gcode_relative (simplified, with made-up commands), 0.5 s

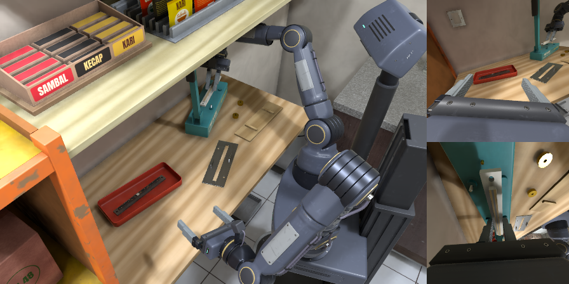R 518 -335 117, 1 57 -82, -100 3 1, 21. L 365 294 153, 81 -58 -13, -59 -76 -27, 110. Base. Camera 176 830 998, 20 -69 -70, -96 -28 0

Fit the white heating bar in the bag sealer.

T1 G91 G1 X6.9 Y-0.7 Z-12.4 A0.2 B-0.2 C1.3 S16.4
